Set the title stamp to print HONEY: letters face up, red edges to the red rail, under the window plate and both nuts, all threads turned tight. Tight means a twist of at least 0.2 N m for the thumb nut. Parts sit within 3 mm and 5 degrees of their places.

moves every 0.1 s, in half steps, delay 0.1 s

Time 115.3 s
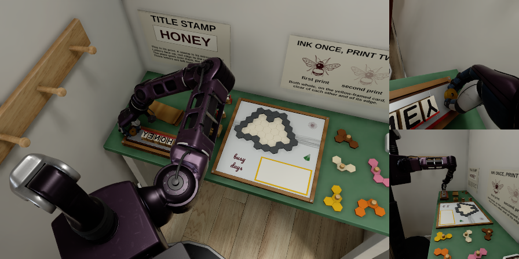C556 R422732409501600501401501483018t512524604i520553606m505556606r492533552l483533547e497656396

R500498500501532502500
R500498500501532502500i499495499m500494498r500500498l500500498
R500498500500534500500e478458499
R501500497499534498500e495482499
R500500496499540498500r499501498l500501499
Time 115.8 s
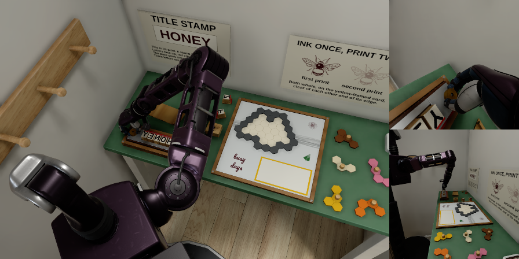C556 R422732409500600500401500511018t513524604i521553606m505556606r492533550l483533545e493645396

R501500497500550500500
R501498502503556501500
R501498502503560501500
R500500500502576499500
R500500500502600499500
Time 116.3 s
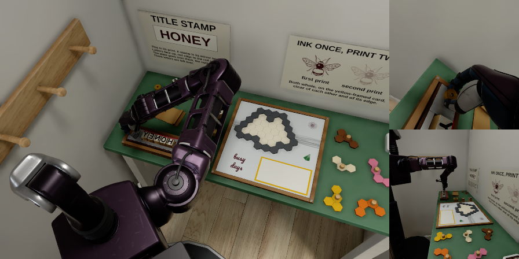C556 R422732409501600500414500552018t513523604i521553606m505555605r491534548l482534544e501656395

R500498500501614502500r500501499l500501499e447528517
R500498500501618502500e421508523
R499498498503604501500e405484524
R499500498502586499500
R501498497502554499500e426454509
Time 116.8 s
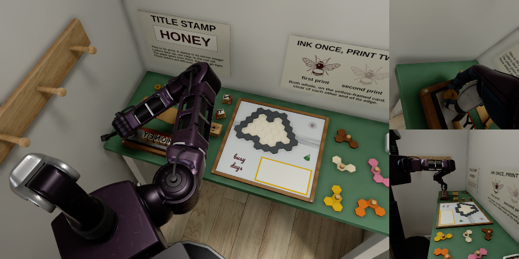C556 R421732410500600500486500599018t513523604i521553606m505555605r492535547l482535543e488661399

R502498499500526500500
hold
hold
hold
R501498497501492497500t500505499i499498499m500497499r500501500e497490499
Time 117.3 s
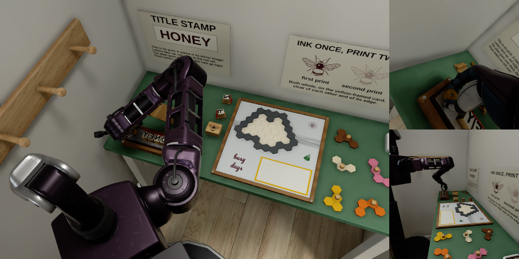C556 R422732410499600500504500600018t513523604i521552606m505555605r492535547l482535543e479656400

R501496497501482497500t500501500i500499500m500499500r500501500
R501496497500460500500t500498500i500502500m500502500r500499500e527484495
R501498497500438500500t499496500i500504500m500504500r500499500
R500498496500412500500t499496500i500505500m500505500e582512486
R500498496499392498500e606526479
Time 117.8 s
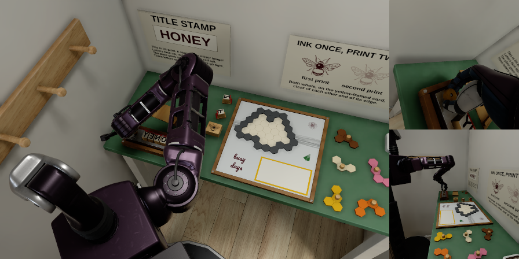C556 R422732410501600500474500596024t513520604i520555606m505557605r492535547l482535543e483653399

R501500497500380500500t500499500i500505500r500500501l500500501e597520475
R499498498498384501500i500503500r500501504l501498502
R497498499499410503500r500500504l500498504
R496496500499440503500
R497498499501460502500r500500503
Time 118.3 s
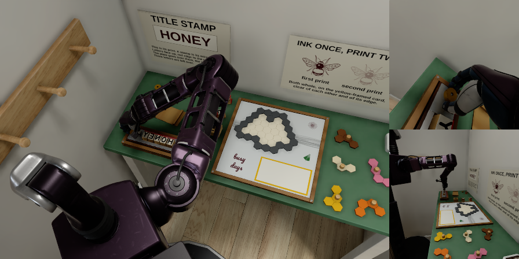C556 R422732409501600500410501543029t513518604i521560606m505560606r492535551l482533546e499653395

R498498497500464500500r500500502l500500501
R501498497500464500500i499500500l501500501e469462502
R500498500500466500500r500500502l501500501e484480500
R498500501500464500500l500500501
R497500499500452500500l500500501
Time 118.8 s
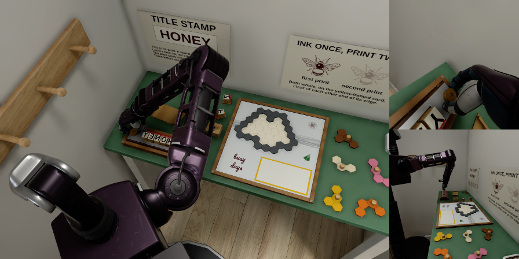C556 R422732410501600500401501515029t513518604i520561606m505560606r492535554l482533548e494644396

R500498496500440500500r500499501l500500502
R502498496500432500500
R501498497500418500500
R498500497500398500500e457544514
R496500498498386501500
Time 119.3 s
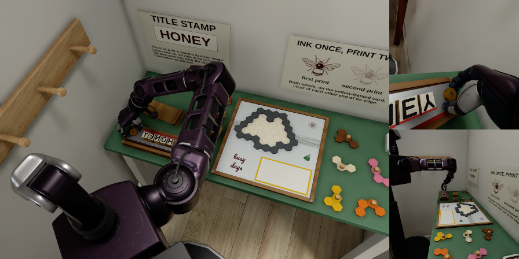C556 R422732410501600501405501468029t513518604i520561606m505560606r492534555l482533550e497659396

R496498498500380500500e406518518
R498498497500390500500
R498500497500408500500e415496509
R501504497501438497500e436490505
R500500500502468496500
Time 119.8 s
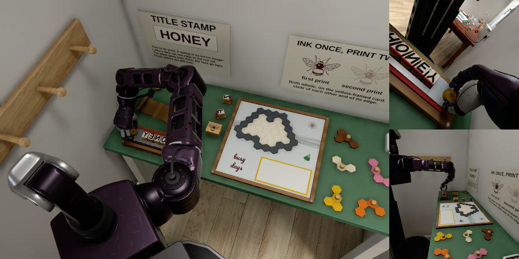C556 R422732409499600500472499404029t513518604i520561606m505560606r492534555l482533550e478664400

hold
hold
hold
R499498498500504500500t500505500i500493500m500494500
R499498498500510500500
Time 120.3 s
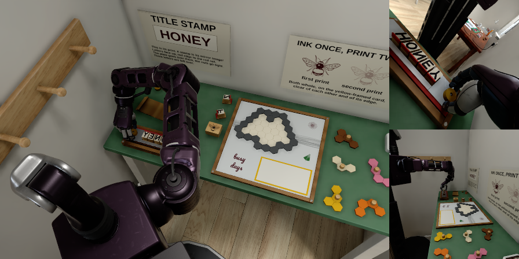C556 R422732410501600500480501402029t513518604i520560606m505560606r492534555l482533550e474663400

R501498497500516500500t500505500i500493500m500494500
R501500497500524500500t500504500i500498499m500494499
R501500497501542502500t500499500m500496500
R499500498501564502500t501504499i500495499m500497499
R502498499500588500500t502509497i499493498m500497498r500500498l500500498e572480492
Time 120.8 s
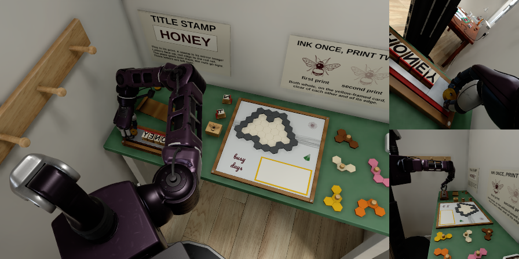C556 R422732410500600500459500409020t512521605i520555605m505553606r492534555l482533550e478663400

R502498499500606500500t502511498i499494499l501500498
R502500499502616499500i499494499m500496498r500500497
R501498497503614501500m500495498l501501498
R501498497501586502500t503509498i499493498r500500498
R498498497499556503500r500500498l500500498
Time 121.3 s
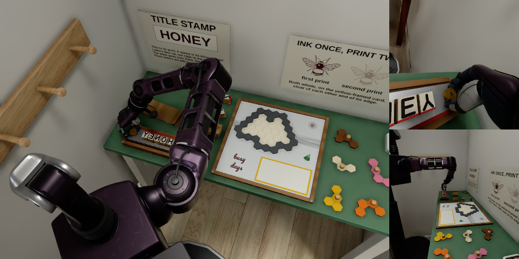C556 R422732410501600501404502473018t511523605i520554606m505554605r492534552l483533547e495656397

R498498497499538503500
R498498497501534502500r500500498l500500498
R501498497502532499500e478454499
R501498497502532499500t504510498r500500498l500501498e478460499
R500498496500532500500e496482498
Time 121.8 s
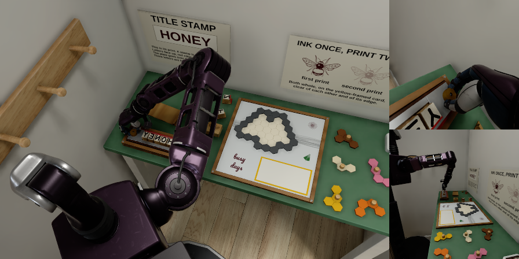C556 R422732410501600501400501505018t512523605i520554606m505553605r492534550l482533545e494647396

R500500493498538501500
R500500496498548501500r500501499l500501499
R501498497500556500500
R502498499502560499500
R499500498502572499500
